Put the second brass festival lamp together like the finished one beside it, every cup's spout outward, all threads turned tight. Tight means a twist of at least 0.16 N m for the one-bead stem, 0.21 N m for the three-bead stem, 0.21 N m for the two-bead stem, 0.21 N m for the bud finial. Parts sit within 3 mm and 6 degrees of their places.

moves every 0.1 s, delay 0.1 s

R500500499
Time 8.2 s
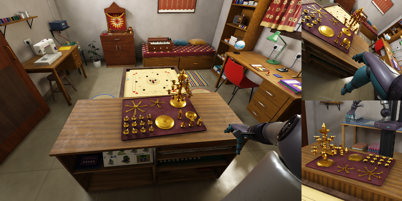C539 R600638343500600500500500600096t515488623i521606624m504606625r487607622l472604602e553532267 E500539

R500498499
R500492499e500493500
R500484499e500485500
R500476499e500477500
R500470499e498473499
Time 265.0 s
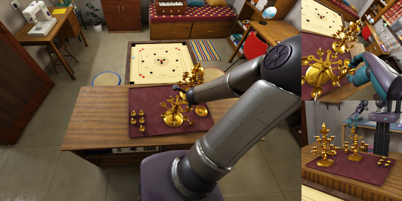C555 R558658361501600500553500585020t515529624i524564625m506564625r490543556l478542551e561532291 E494554

R462483528501474501500e495500503
R475503519501482501500e506508516
R487514509
hold
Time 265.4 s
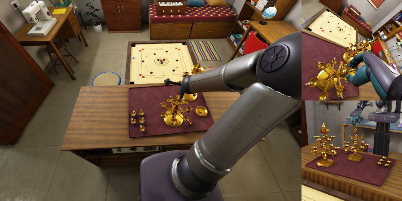C555 R545651371500600500525500597020t515529624i524564625m506564625r490543556l478542551e558531290 E494554

R499505500500499500500
hold
hold
hold
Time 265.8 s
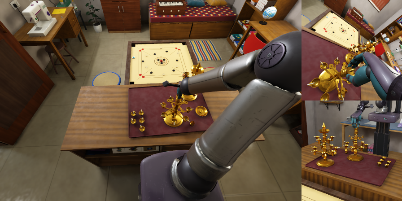C555 R544655371500600500522500598020t515529624i524564625m506564625r490543556l478542551e559533293 E494554

hold
hold
R501499499
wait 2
R501500498
R501501498
R501502498
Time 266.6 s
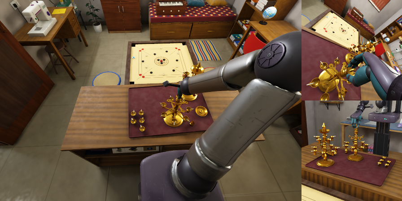C555 R544655371500600500522500598020t515529624i524564625m506564625r490543556l478542551e560533293 E494554

R501503499
R501504499
R500504499
R500504498
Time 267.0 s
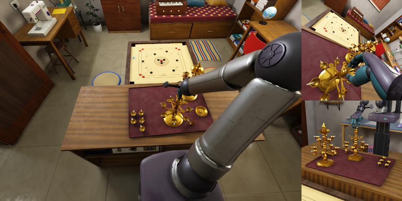C555 R544656371500600500522500598020t515529624i524564625m506564625r490543556l478542551e561534294 E494554

R500504498
R500504498
R500504499
R500503499
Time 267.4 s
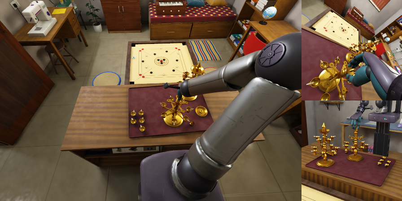C555 R544658371500600500522500598020t515529624i524564625m506564625r490543556l478542551e562535296 E494554

hold
hold
hold
R500500499500522500500t503520494i497490498m500490496
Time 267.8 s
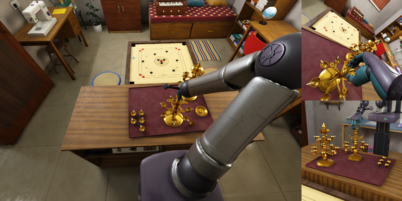C555 R544659371500600500522500598020t515529624i524564625m506564625r490543556l478542551e563536297 E494554

R500500499500545500500e486506521
R500500499500562500500
R500500499500568500500
R500500498500569500500
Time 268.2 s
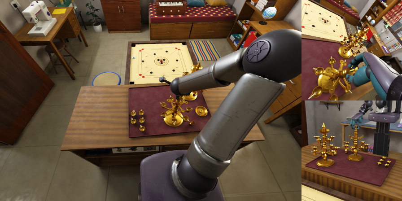C555 R544659372500600500565500576020t516528624i523563625m506563625r490543556l478542551e560537302 E494554

R500500498499570499500t503522493i499491497m500491496
R500500498499570499500
R500500499499570500500
R500500499499569500500
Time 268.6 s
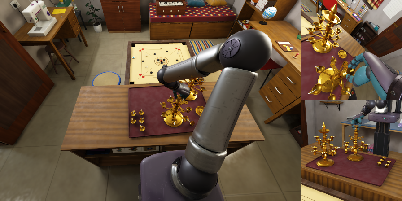C555 R544659371500600500600500506020t515528624i523563625m507563625r490543556l478542551e554544315 E494554

R500500499500569500500
R500500499500569500500
R501500499500570500500
R501500499499570501500
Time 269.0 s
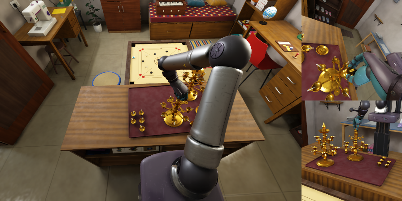C555 R544659371500600501574500433020t516528624i523564625m507564625r490543556l478542551e553552325 E494554

R501501499500570501500e533526510
R501501499500569501500e553530502
R501501499500569500500e568533493
R501501499500569501500e576535482
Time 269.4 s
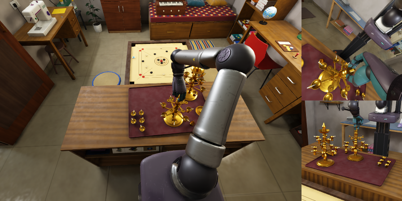C555 R544659371501600500502500400020t516528624i523564625m507564625r490543556l478542551e562560328 E494554

R501500499500570501500e578534471
R501500499500570501500e577534461
R501500499500570501500e573534452
R501501499500570500500e568534444
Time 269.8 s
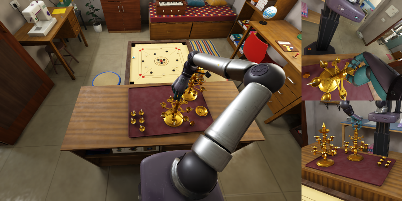C555 R544659371501600499430500429020t516528624i523564625m507564625r490543556l478542551e587571320 E494554

R501501498501570500500e560532439
R501500499501570500500e551528436
R501500499502569500500e533506440
R500500499502569501500
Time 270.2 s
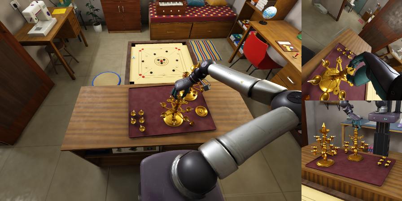C555 R544659371501600498400501502020t515529624i523564625m507564625r490543556l478542551e607581302 E494554

R500500499502568500500
R499501498502563500500
R499501498501556500500
R500501498501547500500
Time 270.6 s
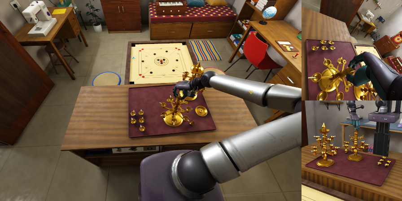C555 R544659371500600499429501571020t516529624i523564625m507564625r490543556l478542551e605566289 E494554

R500500499502531500500
R501499499502516499500
hold
Rt502520493i498489496
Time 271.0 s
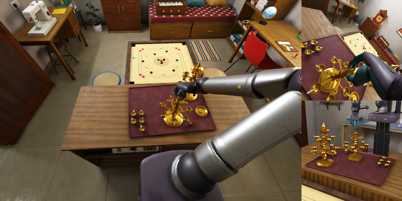C555 R544659371499600500458500591020t516529624i523564625m507564625r490543556l478542551e585545291 E494554

hold
R500500499t501519494i498490497m499491497
R500501499500501500500t500509498i499495499m500496499
R500501499500503500500t500499500i501500500m501500500
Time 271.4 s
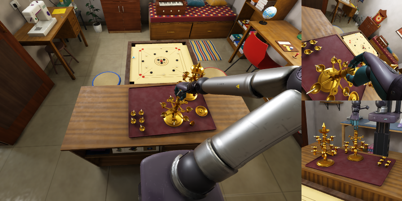C555 R544659371500600500458500591021t516529624i523564625m506564625r490543556l478542551e583544291 E494554

Rt500498500i500502500m500502500
R500501498500499500500t500496500i500504500m500504500
R499501498500486500500t500495500i500506500m500506500r500498502l500499502e530520495
R500500498500469500500m500505500r500499504
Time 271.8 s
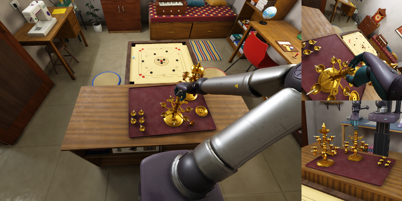C555 R544659371500600500459500591028t516525624i523567625m507567625r490543556l478542551e581543292 E494554

R501499499500454500500t500498500r500498507l501498505
R502498500501443500500l500499504
R503497501501436501500r500500504l500500503
R501498500501433501500t499500500r500500502l500500502
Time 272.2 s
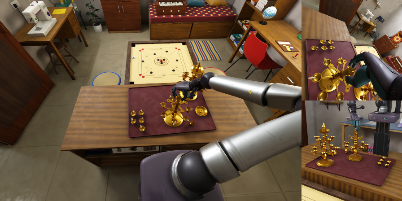C555 R543660371501600500419501558034t516522624i524571625m507571625r490541563l478540556e603564289 E494554

R500499500500431501500r500500502
R499500499500431500500
R498499499499430500500r500500502l501500501
R498499498499430500500r500499501
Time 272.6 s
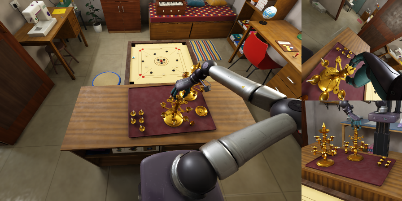C555 R544659371500600501401500483035t515522624i524571625m507571625r490541565l478540558e610588300 E494554

R498499498499430499500
R498499498500430499500l500499501e459502552
R498499499500430499500
R498499499500430499500e454479539
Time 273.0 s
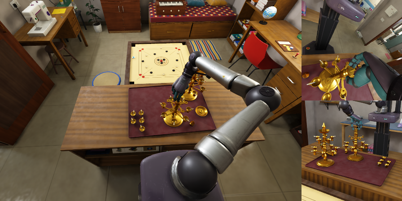C555 R544659371499600501444500417035t515522624i524571625m507571625r490540566l479539559e600594318 E494554

R498499499500431498500e448456530
R498498499500431498500e442439521
R499497499500431498500e443437512
R500497499500431499500e452444502
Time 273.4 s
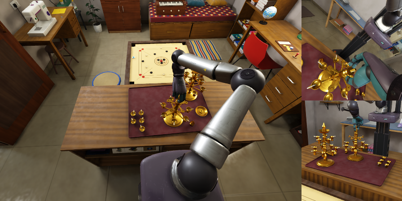C555 R544660371499600500521500402035t515522624i524571625m507571625r490540566l479539559e585583329 E494554

R501498499500430499500
R501498499500430500500
R500499499499431500500
R500499499500431500500
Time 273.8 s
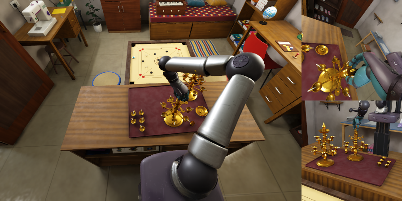C555 R544659371500600500585500448035t515522624i524571625m507571625r490540566l479539559e573567328 E494554

R500499499500431499500
R500499498500431499500e520479468
R500499498500431499500
R500499498500431500500
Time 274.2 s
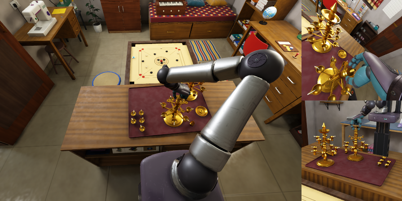C555 R544659371500600500597500525035t515522624i524571625m507571625r490540566l479539559e576559320 E494554

R500499499500431500500t500506500i500493500m500493500e535487450
R500499498500431501500t500511500i500488500m500489500
R500499498501436501500t500511500i500492500m500490500
R500499498501456501500t500503499i499500499m500501499
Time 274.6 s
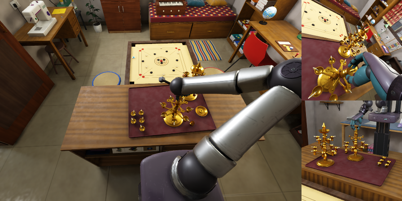C555 R544659371501600499549501587022t515527625i524564626m507564626r490540566l479539559e587554305 E494554

R500499499501477500500t501511496i499497498m499498497r500501498l500501498
Rt501518493i498491496m499493495r500500497l501500497
Rr500500497l501501497
R501498500501500501500t500519494i498488497m500490497r500500497l501501498
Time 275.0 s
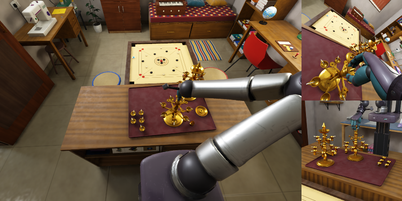C555 R544659371501600500521500598021t516529623i524565625m506565624r490540563l479539557e592553296 E494554

R501498500501505501500r500500497l500500498e502502502
R501499500500524501500t500516495i499491497m500493498r500500497l500500498
R500499500500545500500i499491497r500500497l500500498e479503536
R500499500500561500500t500517495r500501497l500501498
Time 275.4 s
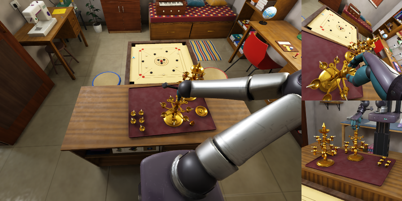C555 R544659371499600500535500594021t515528624i524564625m506564624r490540560l479540554e592554297 E494554

R500499499500567499500t501520494m500492497l500501498
R500499499500568499500t502521494r500501498l500501498e466513550
R501499498500568499500
R501499498499568499500r499501499l500501499
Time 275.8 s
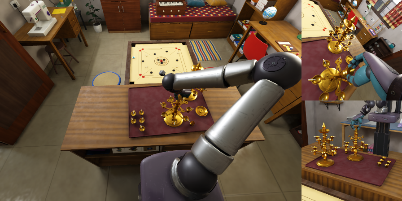C555 R544659371499600501589500545020t513528624i524563625m506564625r490541557l478541552e581556313 E494554

R501499498499568499500
R500499498499568500500e485525530
R500499498499568500500r500502499
R501499498499569500500
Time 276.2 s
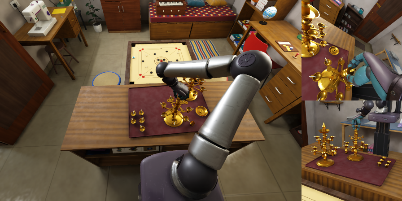C555 R544659371500600500595500468020t513529624i524564625m506564625r490542556l478542551e574563325 E494554

R501499499499568500500
R500499499500568500500
R500499499500568500500
R501499499500568500500
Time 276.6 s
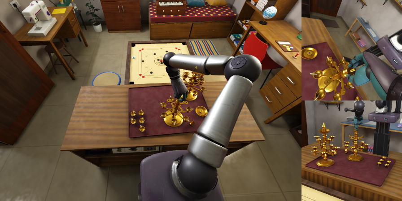C555 R544660371500600500544500410020t513529624i524564625m506565625r490543556l478542551e574570329 E494554

R500499499500567500500
R500499499500567500500e536511481
R500500499500567500500t504520493i498490497m499490496e551522472
R500500498500568501500e564534462
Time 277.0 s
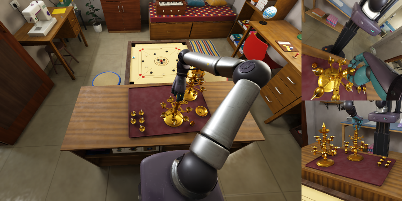C555 R544660371501600500467500405020t514529624i524564625m506565625r490543556l478542551e581572326 E494554

R501500498500568501500e567542453
R500499499500568501500e561539447
R500499499500568500500e550527443
R500499499501568500500
